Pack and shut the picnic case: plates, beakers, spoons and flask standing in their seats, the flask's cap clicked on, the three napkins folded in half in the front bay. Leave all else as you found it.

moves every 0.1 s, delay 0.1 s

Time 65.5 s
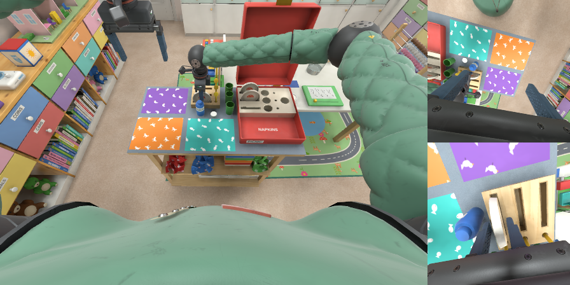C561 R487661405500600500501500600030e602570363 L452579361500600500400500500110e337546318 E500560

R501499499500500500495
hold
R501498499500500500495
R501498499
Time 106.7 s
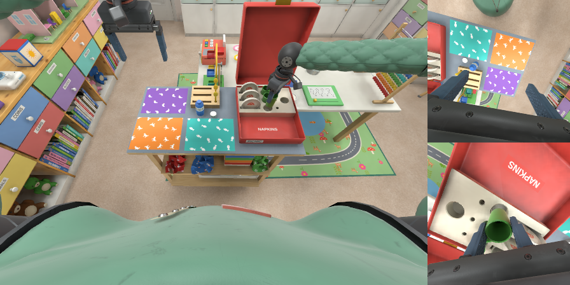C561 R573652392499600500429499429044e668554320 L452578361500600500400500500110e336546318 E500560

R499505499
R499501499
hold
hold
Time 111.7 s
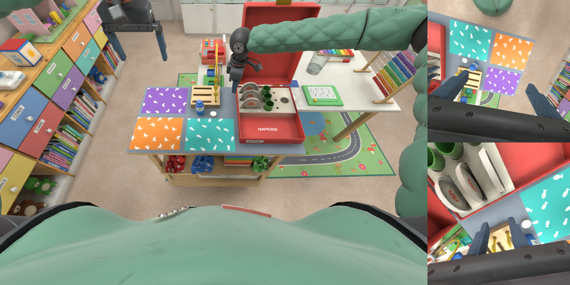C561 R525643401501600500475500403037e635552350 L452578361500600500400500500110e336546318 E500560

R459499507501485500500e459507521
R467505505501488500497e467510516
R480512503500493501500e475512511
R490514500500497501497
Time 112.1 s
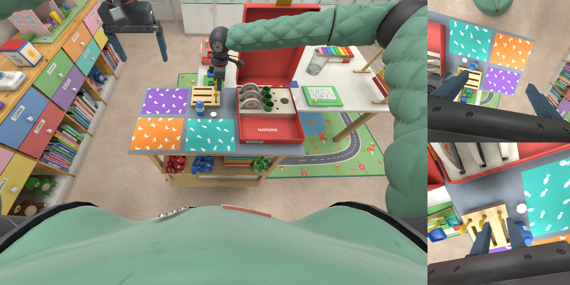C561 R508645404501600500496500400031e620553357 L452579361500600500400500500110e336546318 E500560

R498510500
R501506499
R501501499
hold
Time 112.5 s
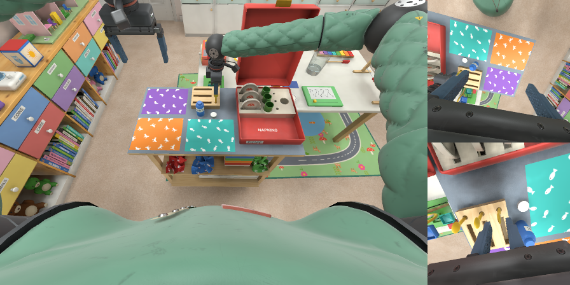C561 R505650405500600500499500400028e617557358 L452580361500600500400500500110e336546318 E500560

hold
hold
hold
R502499499
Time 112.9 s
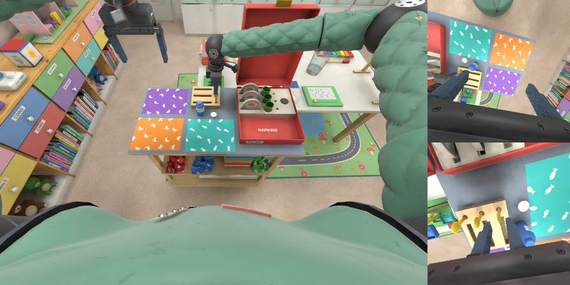C561 R505651405500600500499500400028e617557359 L452580361500600500400500500110e336546318 E500560

R503499499
hold
R501498499
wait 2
R501504499
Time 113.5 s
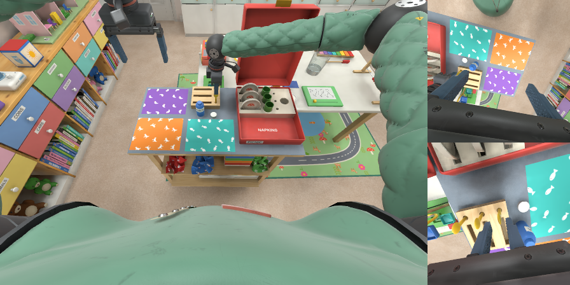C561 R505651405500600500499500400028e618557358 L452580361500600500400500500110e336546318 E500560

R501510499500499500500
R501515498
R500517498
R500518499
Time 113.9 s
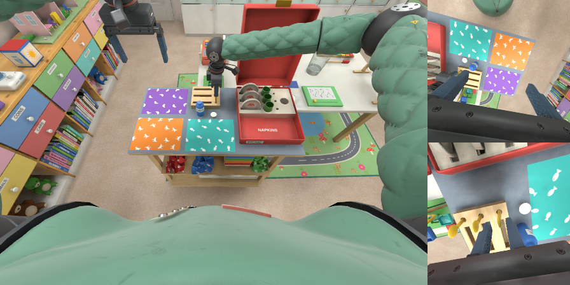C561 R506655405500600500500500400028e617560359 L452580361500600500400500500110e336546318 E500560

R500517499
R501514499
R501510499e491507503
R501505499e492504503
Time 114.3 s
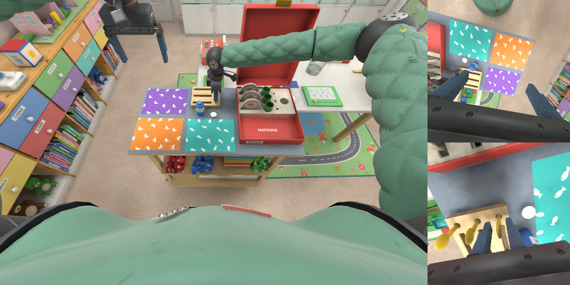C561 R505663404500600500499500400028e616564359 L452580361500600500400500500110e336546318 E500560

Re494504502
hold
hold
R501499499500500500496
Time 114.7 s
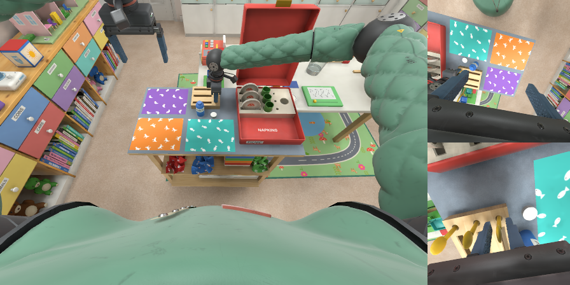C561 R505664404500600500499500400028e615564359 L452580361500600500400500500110e336546318 E500560

hold
hold
R501499499500500500496
hold
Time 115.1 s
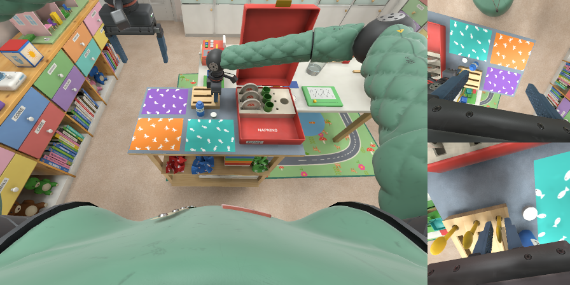C561 R505664405500600500499500400024e615564359 L452580361500600500400500500110e336546318 E500560

R501498498500500500496
hold
R501498499500500500496
hold
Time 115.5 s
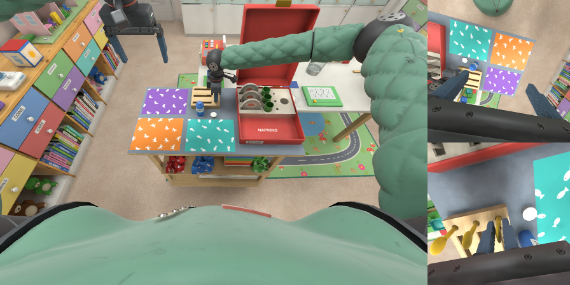C561 R505664404500600500500500400016e615564359 L452580361500600500400500500110e336546318 E500560

R501499499500500500497
hold
R501499499501500500497
hold
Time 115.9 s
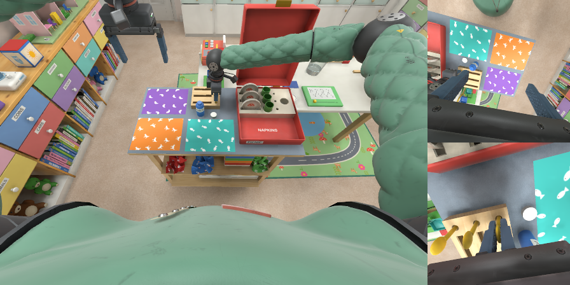C561 R505664404500600500500500400009e615564359 L452580361500600500400500500110e336546318 E500560

R501499499500500500500
hold
hold
R501493499
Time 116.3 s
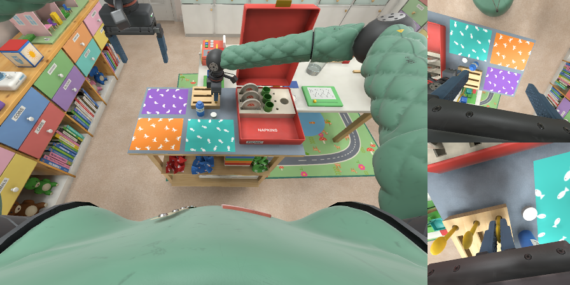C561 R505664404500600500500500400008e615564359 L452580361500600500400500500110e336546318 E500560

R501486499
R500478499
R501474499
R503469499
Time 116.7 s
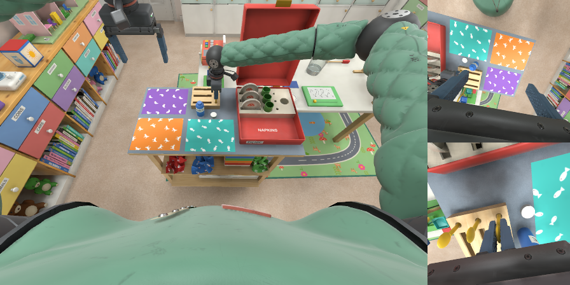C561 R505659404500600500499500400008e616562359 L452580361500600500400500500110e336546318 E500560

R505464499e504486499
R508458500e507479498
R513456501e510479496
R526467503e520488491
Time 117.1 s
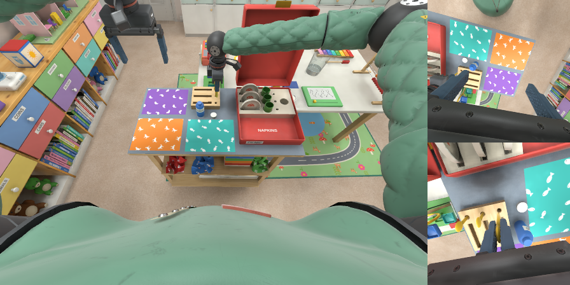C561 R507645404500600500500500400008e620554358 L452580361500600500400500500110e336546318 E500560

R539479506e526493487 Le501500502
R547494507e528501485
R549497508e528502484
R549499508
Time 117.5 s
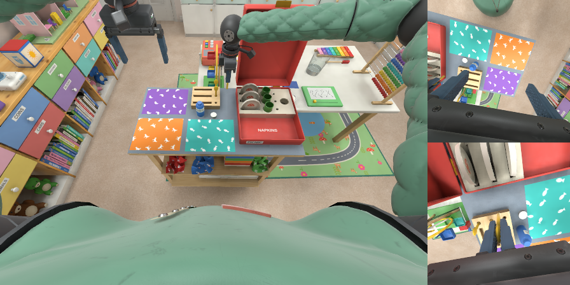C561 R521636407500600500500500400008e631549352 L452580361500600500400500500110e336547318 E500560

R548500507
R548500507e523502483
R548498508500500500500e523501483
R549498509
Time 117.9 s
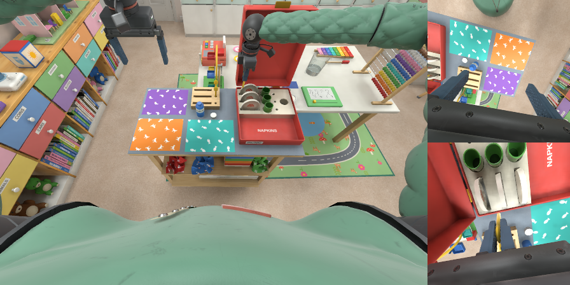C561 R541637411500600500500500400008e644550343 L452581361500600500400500500110e335547317 E500560

R548499508e519503484
R549499508e517501485
R548498508e517503485
R548498508e515503485
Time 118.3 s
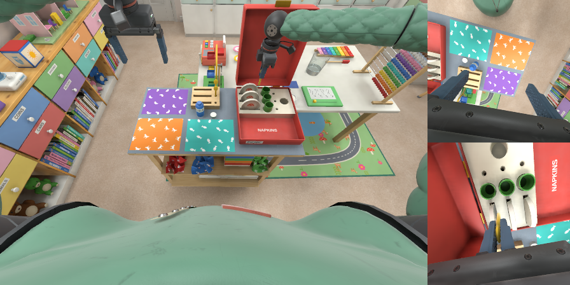C561 R562636415500600500500500400008e655548334 L452580361500600500400500500110e335546318 E500560

R546500507e514502486
R537506505e508509492
R528509505e504507496
R517521502e498512502
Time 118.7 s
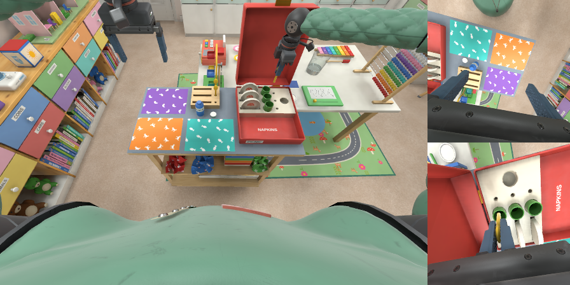C561 R580636418500600500500500400008e662549326 L452579361500600500400500500110e335546318 E500560

R507525501e495513505
R501527499e491515510
R499524499e492513508
R499520498e492514508
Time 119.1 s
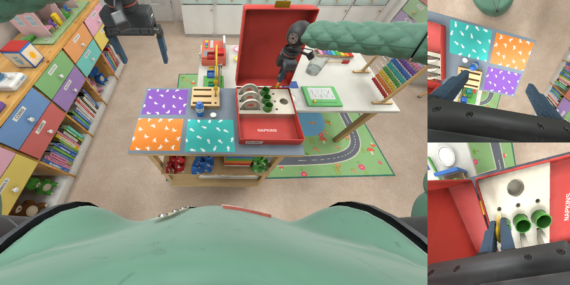C561 R585647419500600500500500400008e663553326 L452580361500600500400500500110e335546318 E500560

R499510499e492508508
R500507498e494507506
hold
hold
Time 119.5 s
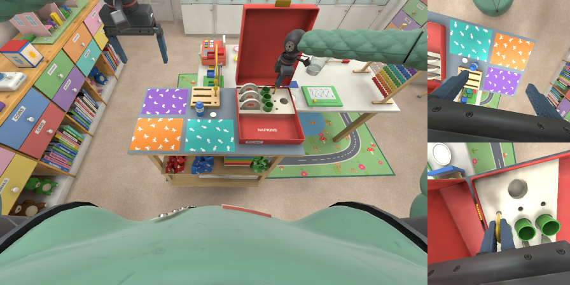C561 R585654419500600500500500400008e662556327 L452580361500600500400500500110e335546318 E500560

hold
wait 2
R498498500
hold
R499498499
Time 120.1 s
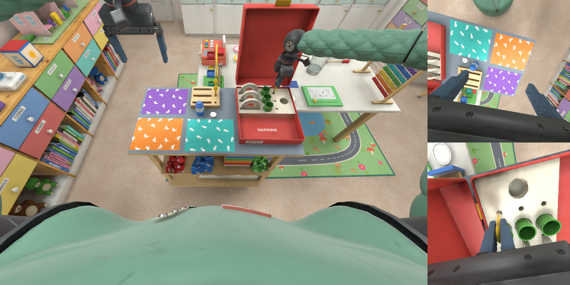C561 R585654419500600500500500400008e662556327 L452580361500600500400500500110e335546318 E500560

hold
hold
R500501498
R501503497
R501506498
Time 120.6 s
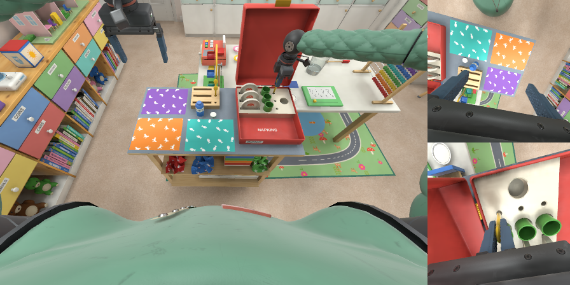C561 R585654419500600500500500400008e662556327 L452580361500600500400500500110e335546318 E500560

R500507499
R499508499
R499507499
R500507499
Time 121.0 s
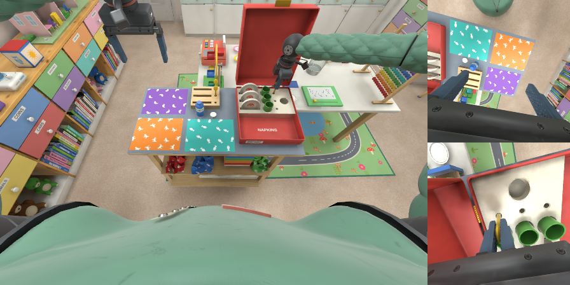C561 R585658419500600500500500400008e661558327 L452580361500600500400500500110e335546318 E500560

R500507499
R500507499
R499506498
R500503498
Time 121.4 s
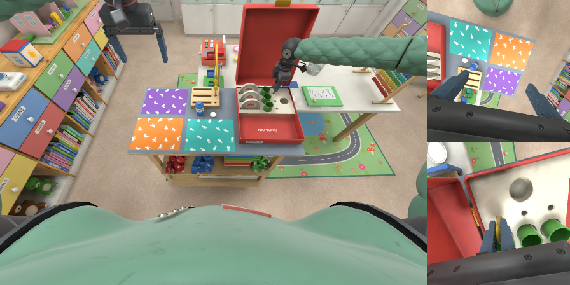C561 R585662419500600500500500400008e661560328 L452580361500600500400500500110e335546318 E500560

R500500499
hold
hold
R500498499500500500517
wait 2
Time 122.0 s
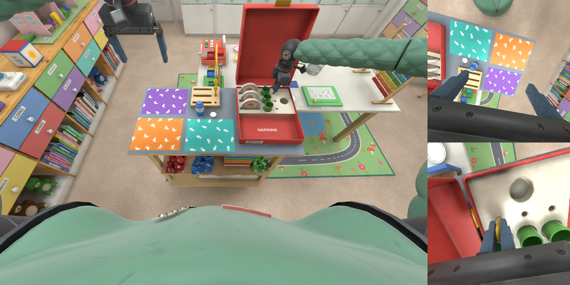C561 R585662419500600500500500400008e661560328 L452580361500600500400500500110e335546318 E500560

hold
hold
hold
hold
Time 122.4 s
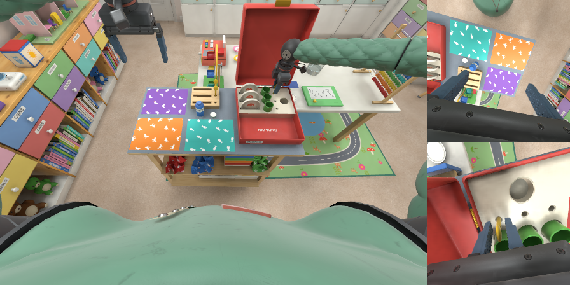C561 R585662419500600500500500400025e661560328 L452580361500600500400500500110e335546318 E500560

R499493499
R500486499e496494505
R500479499
R500473498501501500500
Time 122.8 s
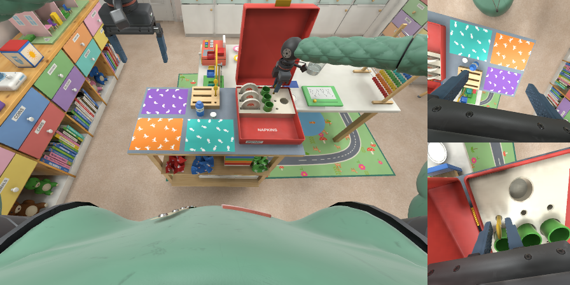C561 R585660419500600500500500400025e661558328 L452579361500600500400500500110e335546318 E500560

R499470496
R497470494
R485475493
R471483493e485495516
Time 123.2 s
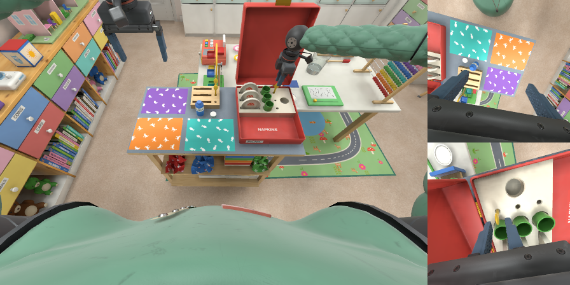C561 R584648418500600501499501400025e663553325 L452579361500600500400500500110e335546318 E500560

R459490495e478496523
R455495497e474500526
R453499497e472504527
R453498497
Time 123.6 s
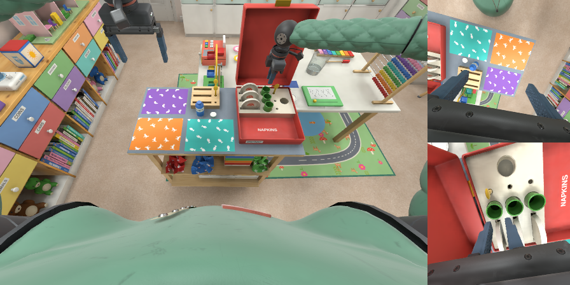C561 R569644416500600501499501400025e657551332 L452580361500600500400500500110e335546318 E500560

R453498497
R454498497
R454499497e467505525
R455499498e465504525
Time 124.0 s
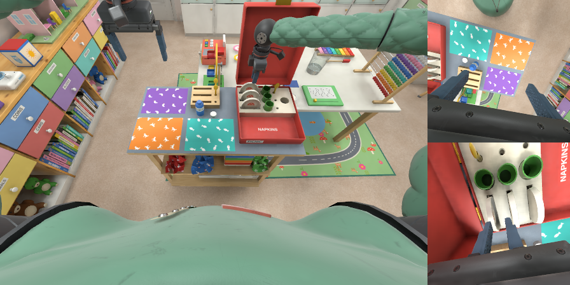C561 R549643415500600501499501400025e646552341 L452579361500600500400500500110e336546318 E500560

R453498498e463503525
R454500497e462507524
R454498498e464506521
R456499497e463508520
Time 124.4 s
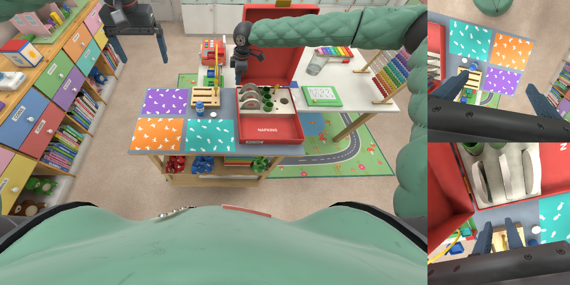C561 R529644414500600500499500400025e633552350 L452580361500600500400500500110e336546318 E500560

R460499499e463507519
R465504500e466511516
R474507504e470513513
R481510507e473512511
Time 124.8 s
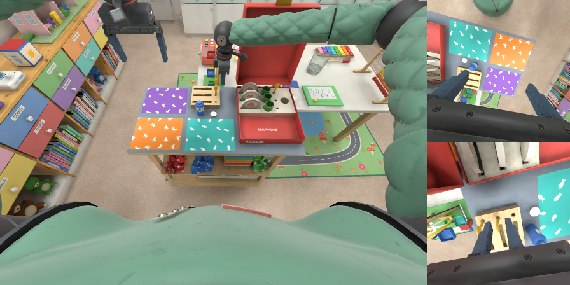C561 R512645414500600500499500400025e620554357 L452579361500600500400500500110e336546318 E500560

R489513506e480513508
R493508504e484512506
R497502502e491506503
hold
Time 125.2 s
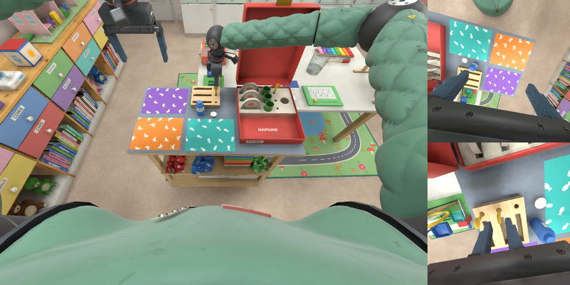C561 R506650417500600500499500400025e613557360 L452579361500600500400500500110e336546318 E500560

R501500498
hold
hold
hold
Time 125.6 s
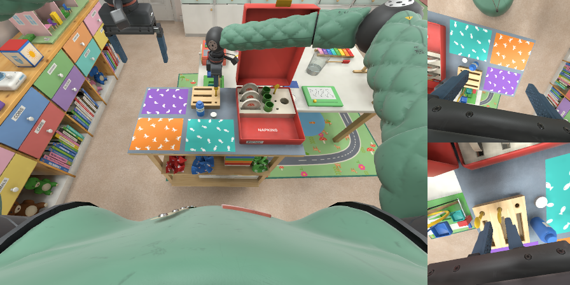C561 R505650417500600501499501400025e613557360 L452580361500600500400500500110e336546318 E500560

hold
R502498499
hold
hold
hold
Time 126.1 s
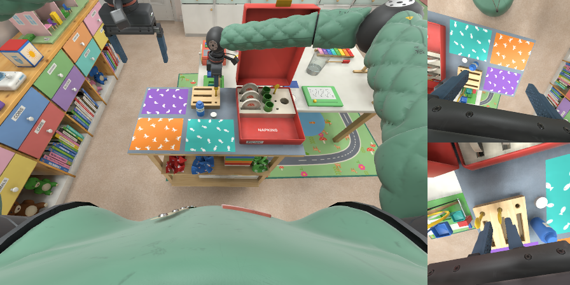C561 R506650417500600501499501400025e613557360 L452580361500600500400500500110e336546318 E500560

R501505499
R501511498
R501515498
R501516499500499500500
R501518499
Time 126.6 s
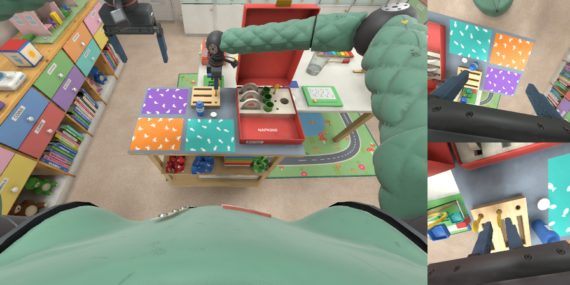C561 R506655417500600500499500400025e613560360 L452580361500600500400500500110e336546318 E500560

R501518498
R501515498
R501511498e492509502
R501505499
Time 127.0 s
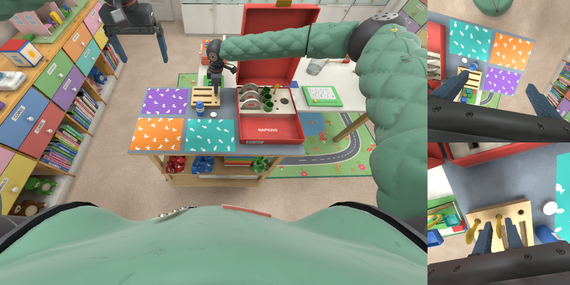C561 R506662417500600500500500400025e611565360 L452580361500600500400500500110e336546318 E500560

R501500499
hold
hold
R501499499499500501496
hold
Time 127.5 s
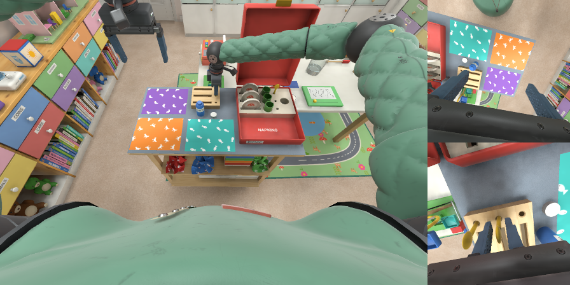C561 R506664417500600500500500400025e611565360 L452580361500600500400500500110e336546318 E500560

R501499499500500500500
R500498499501500500496
hold
R501498499500500500496
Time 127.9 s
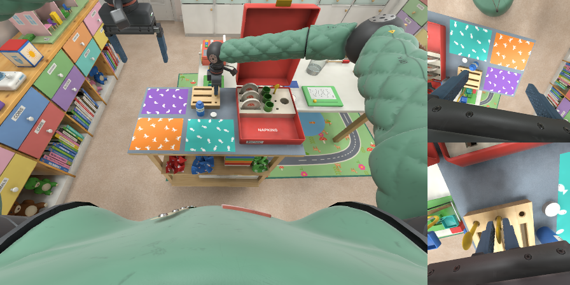C561 R505664417500600500500500400017e611565360 L452580361500600500400500500110e336546318 E500560

hold
R501499499500500500497
hold
R501499499500500500497
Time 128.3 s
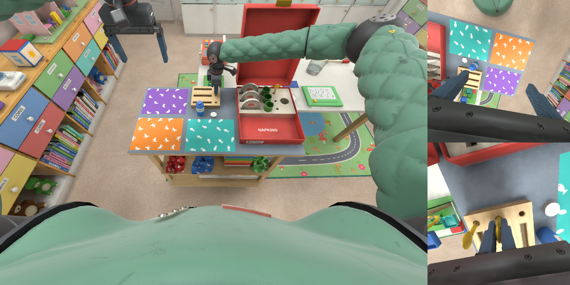C561 R506664417500600500500500400010e611565360 L452580361500600500400500500110e336546318 E500560

R501498499
hold
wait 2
R501492499
R501486499
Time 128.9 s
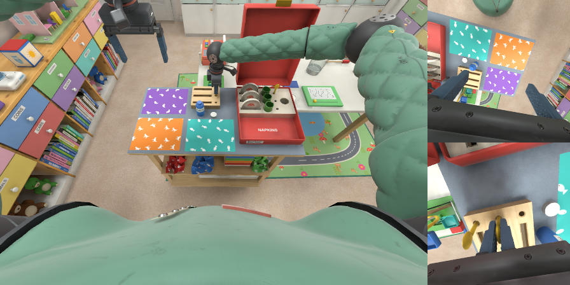C561 R506664417500600500500500400008e611565360 L452580361500600500400500500110e336546318 E500560

R501479499
R501474498
R503468497e500487501
R504465494e503483500
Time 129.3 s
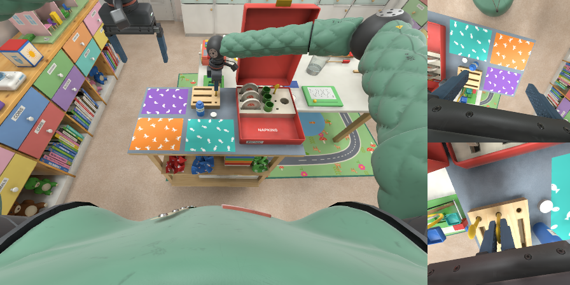C561 R506657417500600500500500400008e613562360 L452580361500600500400500500110e336546317 E500560

R507459492e507482498
R512457491e512482496 Le501502502
R525466492e520485492
R538480491e528494487
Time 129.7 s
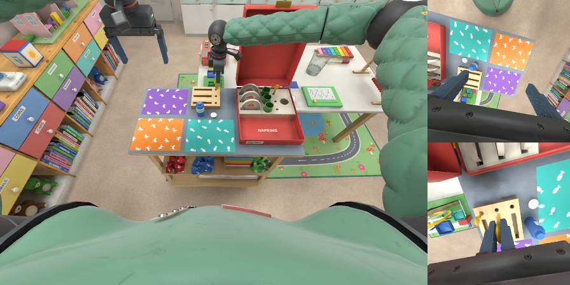C561 R508641414500600500500500400008e618553358 L452580361500600500400500500110e336546317 E500560

R547490493e533499483
R548496494e532500482
R549499494e530502482
R548499494e531503480
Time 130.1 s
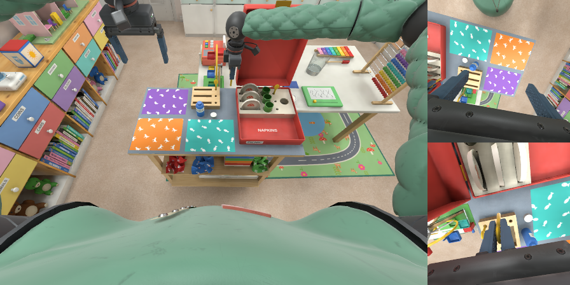C561 R526635411500600500500500400008e633549350 L452580361500600500400500500110e336546318 E500560

R548498494e529502480 Le502503503
R549500493e528502479
R548499493
R548497495
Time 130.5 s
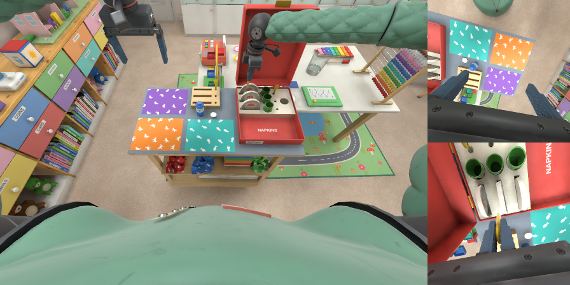C561 R547636409500600500500500400008e648549340 L452580361500600500400500500110e336547317 E500560

R548499494
R549499494
R548499494e522500477 Le502502503
R545500494e519500479
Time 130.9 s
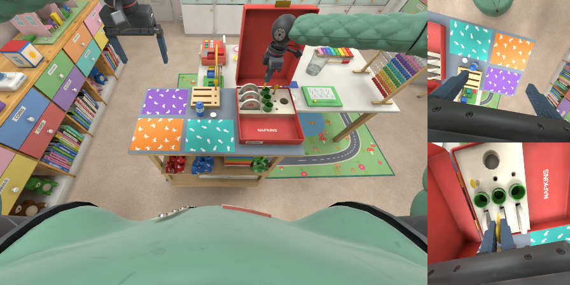C561 R567636407500600500500500400008e662550328 L452580361500600500400500500110e335547318 E500560

R537504495e514504484
R529512496e509508490
R516520498e502509499
R506525498e495512506
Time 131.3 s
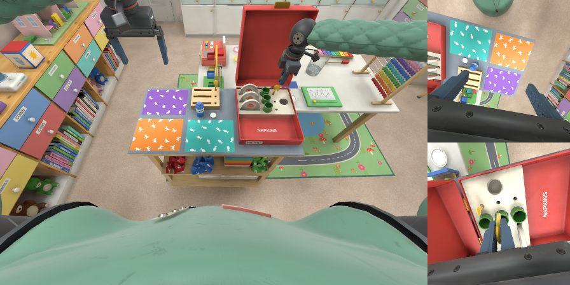C561 R583639406499600500500500400008e669551318 L452581361500600500400500500110e335547318 E500560

R500526499e492512510
R499524499
R499520499
R500512499
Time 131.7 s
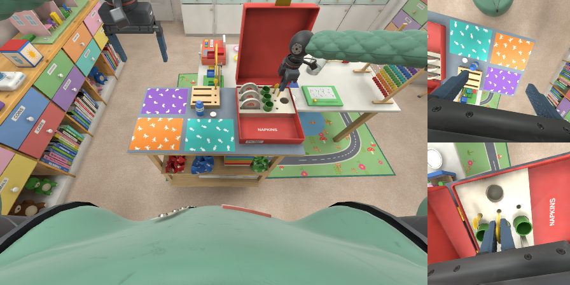C561 R585649405500600499500499400008e669553319 L452579361500600500400500500110e335546318 E500560

R500506498
hold
hold
hold
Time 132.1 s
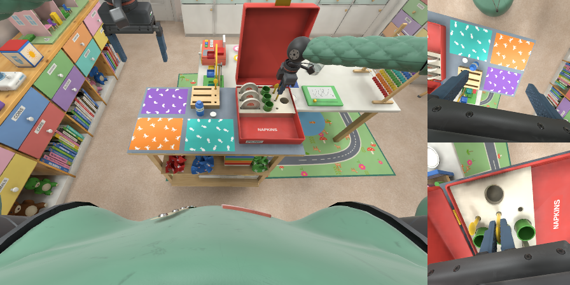C561 R585653405500600500500500400008e669555319 L452579361500600500400500500110e335546318 E500560

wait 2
R498498499
hold
R499498499
hold
